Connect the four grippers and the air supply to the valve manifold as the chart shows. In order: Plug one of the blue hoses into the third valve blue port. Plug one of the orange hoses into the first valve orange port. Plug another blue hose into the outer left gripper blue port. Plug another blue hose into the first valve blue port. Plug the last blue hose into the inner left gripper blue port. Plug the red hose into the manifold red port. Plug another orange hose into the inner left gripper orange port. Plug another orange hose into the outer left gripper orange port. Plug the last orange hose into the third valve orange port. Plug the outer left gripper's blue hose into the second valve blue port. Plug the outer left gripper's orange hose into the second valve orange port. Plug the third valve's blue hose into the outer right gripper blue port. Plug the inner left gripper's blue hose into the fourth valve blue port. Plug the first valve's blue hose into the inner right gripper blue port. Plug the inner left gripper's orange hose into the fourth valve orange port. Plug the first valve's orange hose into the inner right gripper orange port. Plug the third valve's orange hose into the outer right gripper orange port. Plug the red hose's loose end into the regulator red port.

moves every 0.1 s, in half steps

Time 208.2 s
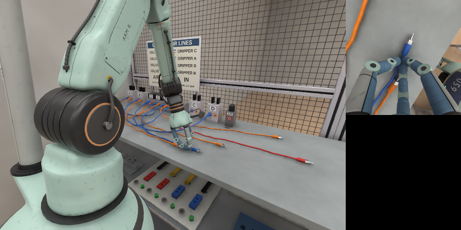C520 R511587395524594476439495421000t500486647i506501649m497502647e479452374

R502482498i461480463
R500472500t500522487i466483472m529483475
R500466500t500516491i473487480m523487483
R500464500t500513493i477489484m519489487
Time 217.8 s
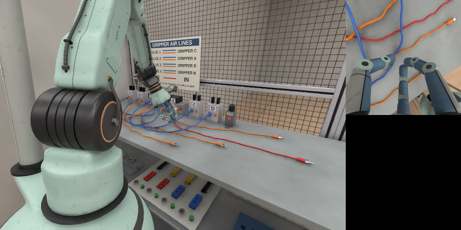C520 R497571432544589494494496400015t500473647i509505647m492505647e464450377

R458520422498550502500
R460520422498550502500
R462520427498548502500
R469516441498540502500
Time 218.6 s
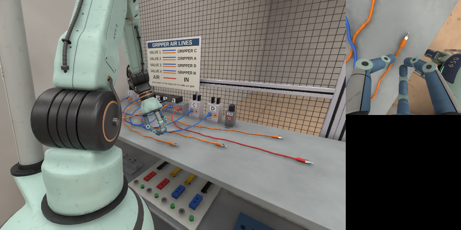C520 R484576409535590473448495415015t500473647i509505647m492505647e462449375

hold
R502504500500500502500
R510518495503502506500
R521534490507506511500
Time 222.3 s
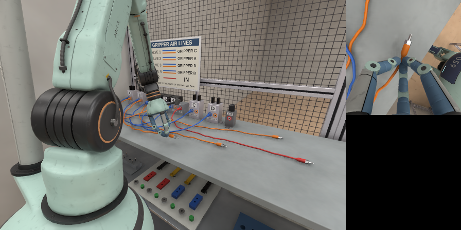C520 R488577407526594477444495417001t500485647i507501650m497501648e466447372

R500490520500490498500
R499476542500478498500
R495468560500468498500
R494462572500462498500
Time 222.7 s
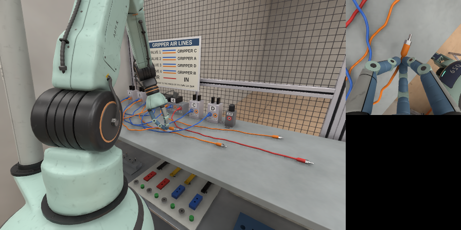C520 R488572417531593482461495408001t500485647i507501650m497501648e464447372

R496462578500458496500
R495466580502456496500m519489486
R493472580502456498500t500517491i473487480m523487483
R493478580500458498500t500519489i470486477m526486479
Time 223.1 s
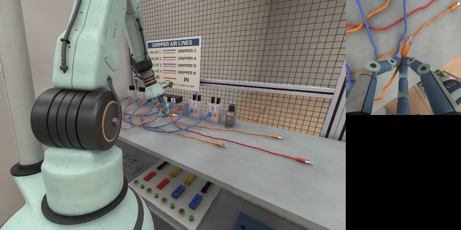C520 R487565435536593494492496400001t500485647i507501649m497501648e462448374

R495486580500458496500t500522487i467484473m528484476
R495492582502456496500t500524485i464482469m531482472
R495500582502456496500t500527483i462481465m534481468
R497506582502458496500t500528482i461481463m535481466
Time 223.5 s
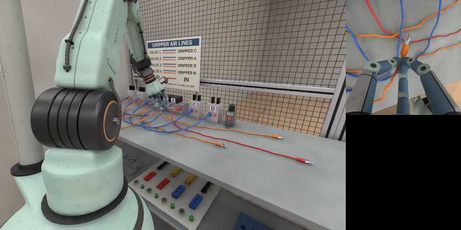C520 R487563451539592504521496402000t500486647i507501649m497501648e461452380

R497510586502458498500
R495514588502458498500
R494520592502456496500
R499524588504458496500
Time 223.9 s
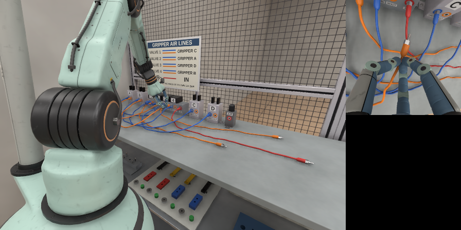C520 R486567474537591519554495416000t500486647i506501649m497501648e461459389

R506530579504466498500
R515536565502472500500
R518536548502480500500
R518528530502488498500m535481466
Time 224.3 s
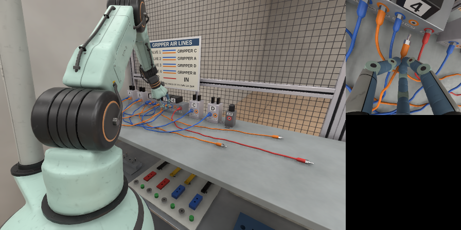C520 R489574487533591526569495428000t500486647i506501649m497501648e463468398

R511516515t500525484i463482467m533482470
R504506504502498500500t500520489i470485476m526486478
Rt500514493i477490484m519490486
hold
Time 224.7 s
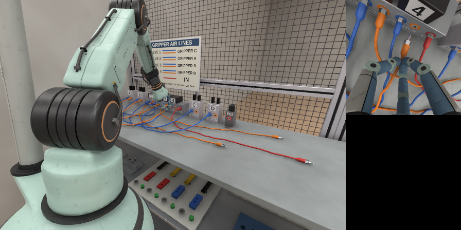C520 R490576488533590527570496429001t500485647i507501649m497501648e463470399

Rt500514493
R502500500
R510502505
R513502509
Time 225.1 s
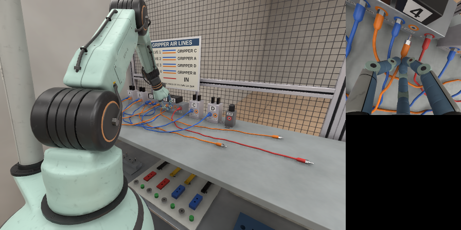C520 R491576489533590527570496429001t500485647i507501649m497501648e464471399

R513504509
R509504507498502502500
hold
R502500500500500500500
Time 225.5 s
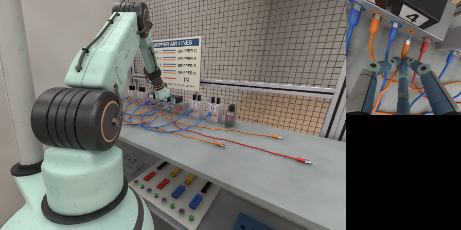C520 R493576490532591526570496429001t500485647i507501649m497501648e465473401

R500500500
hold
R500500502
R502502504
R501506506
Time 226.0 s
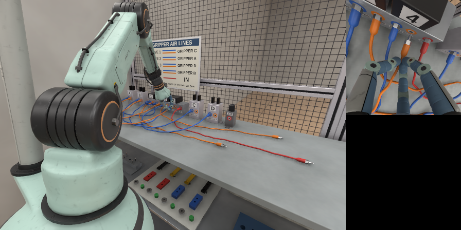C520 R493576490532591526570496429001t500485647i507501649m497501648e465473401

R503506506
R503504506
R504504504
R504504502
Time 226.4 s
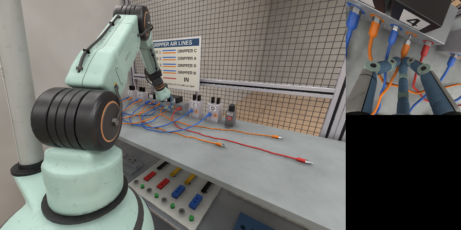C520 R493578492532591526570496429001t500485647i507501649m497501648e465474402

R506500504
R505498506
hold
Ri476489484m520489486
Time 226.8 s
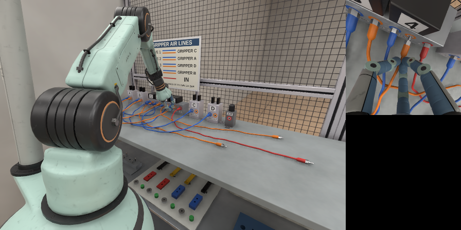C520 R494578492532591526570496429001t500485647i507501649m497501648e466475402

Rt500517491i473487480m524487482
Rt500520489i469485476m527485478
R502500504t500524486i465483470m531483473
R505500508t500526484i463481466m534481469
R509500513t500528482i461480463m535480466
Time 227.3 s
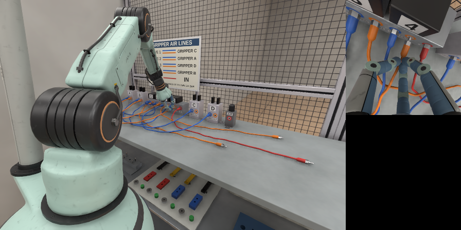C520 R494578493532591526570496429000t500486647i506501649m497501648e466476403

R513500515
R513500517m535481466
R514500519
R516502521
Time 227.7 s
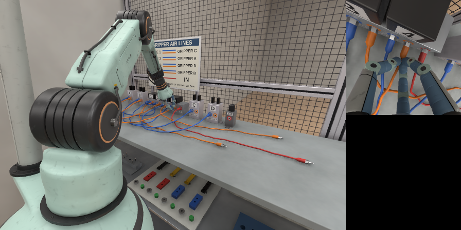C520 R496577495532591526570495429000t500486647i506501649m497501648e467478404

hold
R509502513
R503502506
R498502500
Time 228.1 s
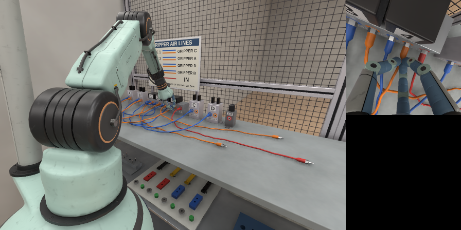C520 R496577495532591526570495429000t500486647i506501649m497501648e467478404

R495502494
R493502491
Rt500527483i462481464m534481467
Rt500521488i468484474m529484476
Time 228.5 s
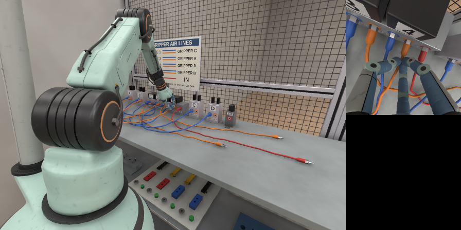C520 R496577494533591527570496429000t500486647i506501649m497501648e466476403

Rt500523486i466483470m531483473
Rt500526484i463481466m533482469
Rt500503497i484493489m513493490
Rt500488500i506506501m493505501
hold
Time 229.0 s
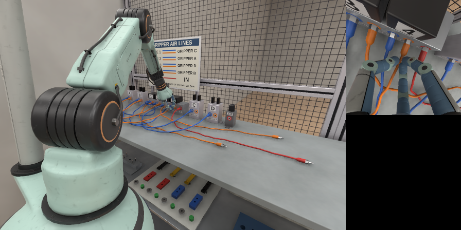C520 R496577494533591526570496429007t500480646i509502649m495502647e466476403

Ri503505499m495504499
Ri499501498m498501499
Ri498499497
hold
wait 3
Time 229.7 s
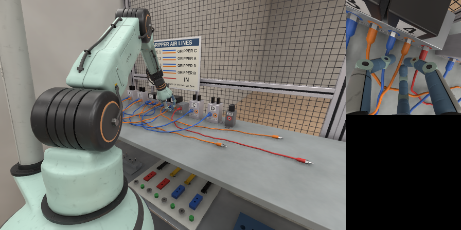C520 R495578494532591526570496429014t500474647i509504646m492505647e466476403

R495478494
R493456485500502500500
R499446468500508500500
R508452449500518500500
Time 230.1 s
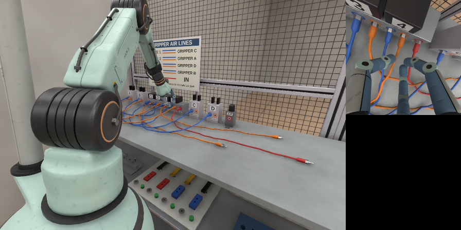C520 R495568488534591525567496426014t500474647i509504646m492505646e465470399

R526474432500528500500
R539496419498536500500
R543506413498542500500
R543508413498542500500
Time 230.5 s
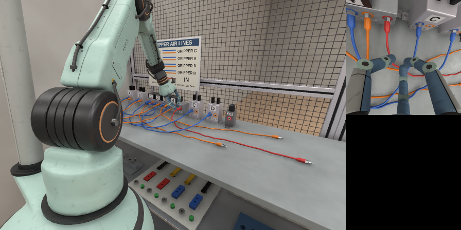C520 R503567470539591515544496410014t500474647i509504646m492505646e467462391

R545510413498542498500
R545508413498542498500
R545508413498542500500
R543510413498540500500
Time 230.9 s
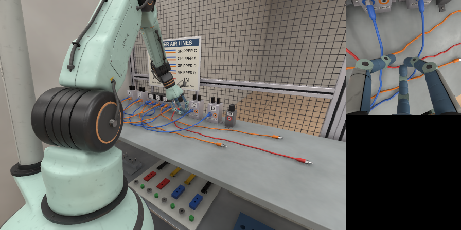C520 R513569451543590502514496401014t500474647i509504646m492505646e470457385

R543510417498540500500
R543510417498540500500
R543512419498538498500
R543514419498538498500
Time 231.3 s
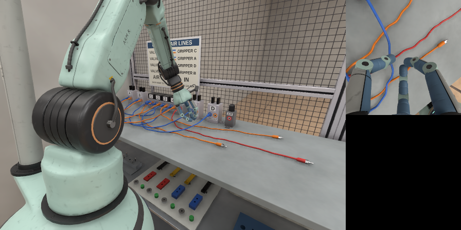C520 R522572432542590489485495401014t500474647i509504646m492505646e475455380

R541514421498538500500
R541514421498538500500
R540514425498536498500
R538514427498534498500
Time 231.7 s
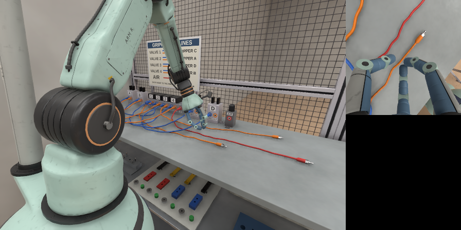C520 R530575414538590477457495410014t500474647i509504646m492505646e480454377

R531512440500528500500
R522508458500520500500
R512504479498512500500
hold
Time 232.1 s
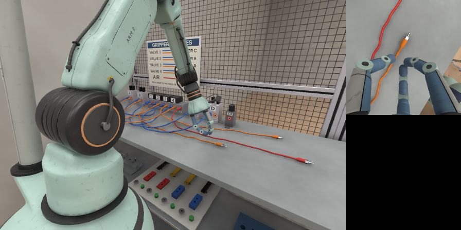C520 R534576406534590472446494416014t500474647i509504646m492505646e483454375

R500500500
hold
R502502498502500500500
R510518495506504504500
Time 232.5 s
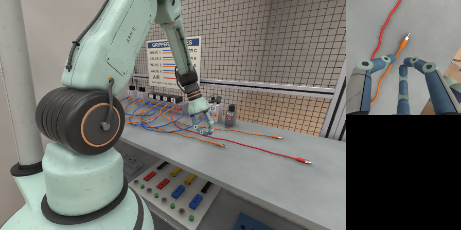C520 R535577406533590473445495416014t500474647i509504646m492505646e483454375

R519534490507508511500
R521542488507508511500
R517540491505506508500
R508536495503502506500
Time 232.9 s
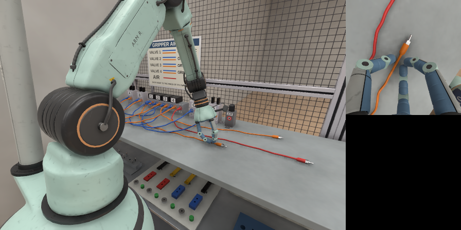C520 R538586404525594475441494419014t500474647i509504646m492505646e489458376

R502528498
R500516500
Rm498500501
Rt500498501m496501502
Rt500497501m495501502
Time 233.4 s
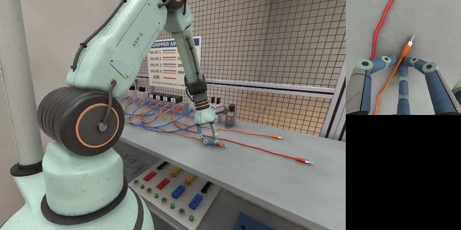C520 R539588404525594476441496419013t500475646i509504646m493505646e491459377

Rt500503501i496498500m502498501
hold
Rt500504501i496498500m503498501
Rt500505500i496498499m502498500
Rt500505500
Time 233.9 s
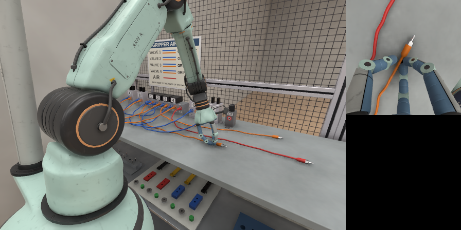C520 R539587404526594477441496419008t500478647i508503648m495503647e491459377

R498510496t500505500
Rt500504500
Rt500504500i492498499m504498500
Rt500505500m504497500
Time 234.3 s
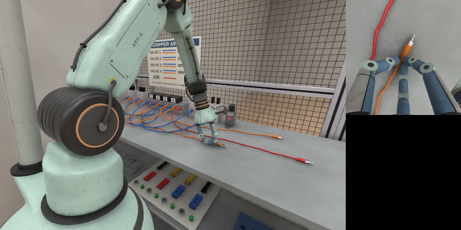C520 R539587404525594477442496419005t500482646i508502648m496503647e491459377

hold
Rt500506500
Rt500507499i492498497
Rt500511495i480491488m515492491
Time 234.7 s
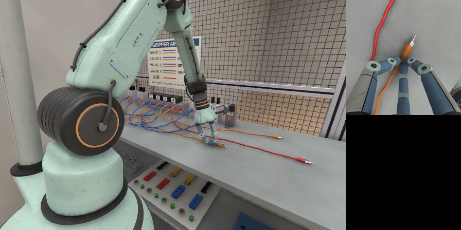C520 R539587404525594477442496419002t500485648i508502650m497502648e491459377

R498508496t500521488i468484475m527484478
R500502496t500529481i460479462m535479465
R500494498m535480466
R500482498
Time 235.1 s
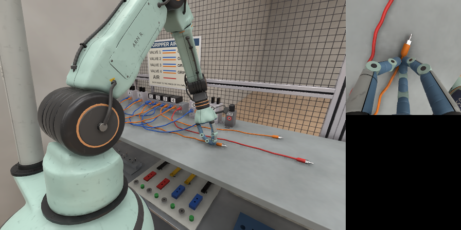C520 R539586404525594476442495419000t500486647i507501649m497501648e490459377

R500472500t500523486i466484471m530484474
R500466500t500517491i473488481m523487483
R500464500t500514493i476490484m519489486
R500468500
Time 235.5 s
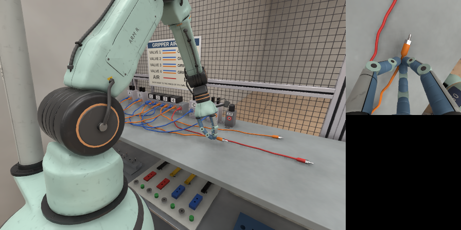C520 R539579404525594476442495419001t500486647i507501649m496502648e488455373

R500482500m520489486
hold
hold
R500500500
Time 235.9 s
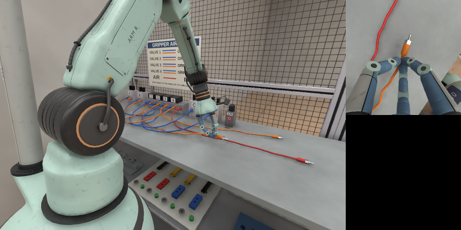C520 R539577404525594476442495419001t500486647i507501649m496502648e487454372

R498496502
R493488515500490498500
R487480531500478498500
R480472543500466498500
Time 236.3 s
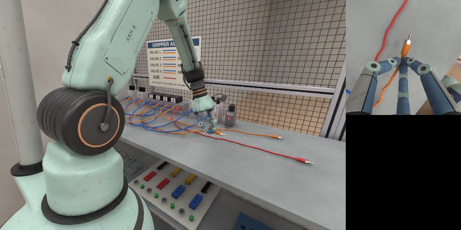C520 R537574408528594479451495413001t500486647i507501649m496502648e485453372

R476466550500460496500
R475466554502458496500t500516492i475488483m522488484
R475470554502458496500t500514493i476489484m520489486
R475474554500458496500t500517491i473487481m523487482
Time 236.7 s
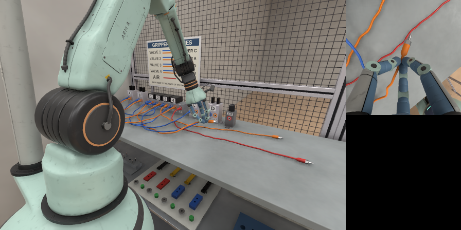C520 R532567421536593490481497402001t500486647i507501649m496502648e479450371

R475480556500458496500t500520489i470486477m526485479
R475486556502458496500t500522487i467484473m529483475
R475492556502456496500t500525485i465482469m532482471
R473498556500456496500t500527483i462481465m534481467
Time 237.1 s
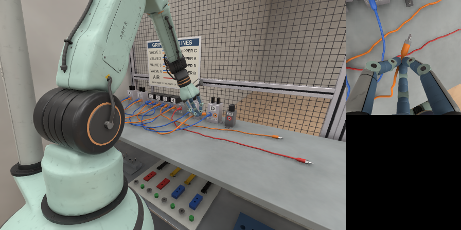C520 R526564433540591503514497401000t500486647i506501649m496501648e476449371

R475504558500456496500t500528482i461481463m536480465
R475508560502458496500
R473510562502458496500
R473514562502458496500
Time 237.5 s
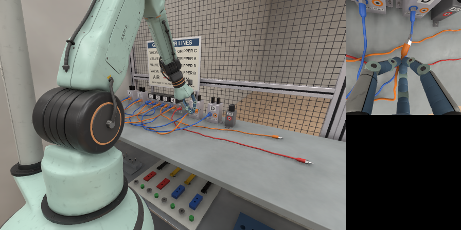C520 R521566448540590517545496411000t500486647i506501649m496501648e474451375

R477520564500458498500
R489528561500462498500
R501534556502468498500
R510534543502478498500
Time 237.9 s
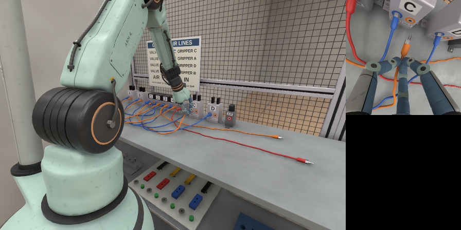C520 R519573461536590527567495426000t500486647i506501649m496501648e476457383

R514528527502488498500
R511516515
R504504504502498500500t500522487i467484473m530484475
Rt500516491i474488481m523488483
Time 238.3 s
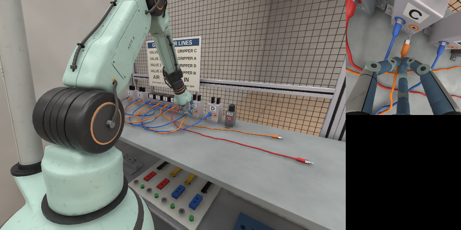C520 R521576464535589529570496429000t500486647i506501649m496501648e477460386

Rt500514493i477490485m520489486
hold
R504500502
R511502509i477489484
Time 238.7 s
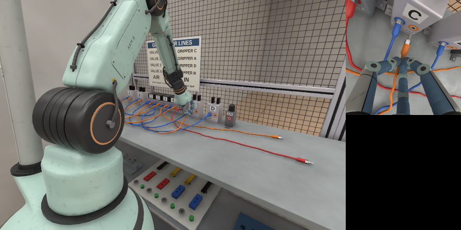C520 R521576464535589529570496429001t500485647i506501649m496502648e478460386

R513504513
hold
hold
hold
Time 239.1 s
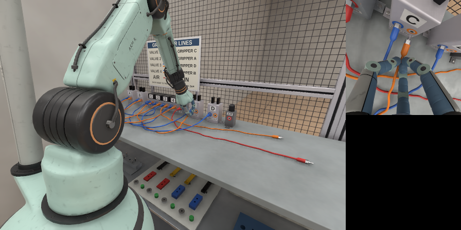C520 R523576465535589529570496429001t500485647i506501649m496502648e478462387

hold
R502500500
R504504504
R505506506
R506506504
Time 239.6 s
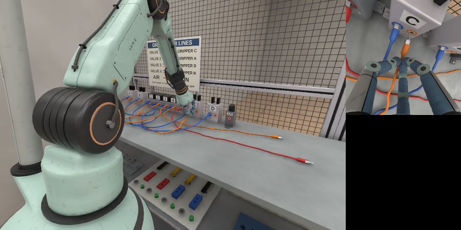C520 R523577466535589529570496429001t500485647i506501649m496502648e479462388

R506504504
R504504504
R504504502
R506502504
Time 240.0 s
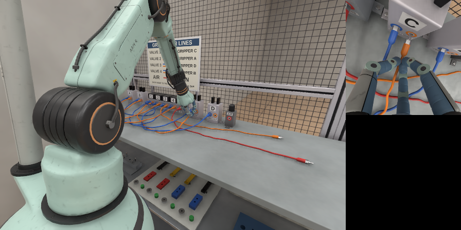C520 R524578467535589529570496429001t500485647i506501649m496502648e479463389

R505498506
hold
hold
Rt500516492i475488483m522488484
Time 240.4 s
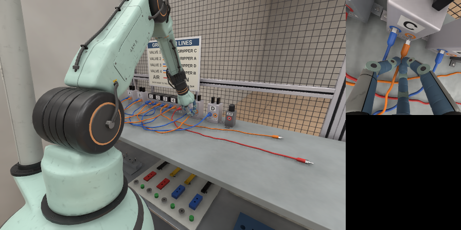C520 R525578468535589529570496429001t500485647i506501649m496502648e480464389

Rt500514492i477489484m521489485
R502500502
R505500506t500517491i474487481m524487482
R509500513t500520489i471486477m527485478
R511500515t500522487i468484473m530484475
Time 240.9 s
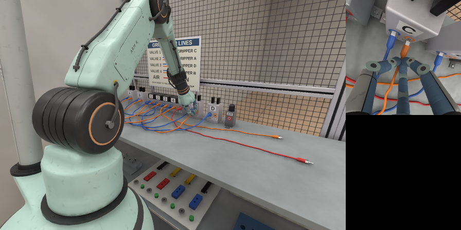C520 R526577469535589529570496429001t500485647i506501649m496501648e480465389

R513502515t500525485i465483469m532482471
R514500519t500527483i463481465m535481467
R514500521t500528482i462481463m536480465
hold
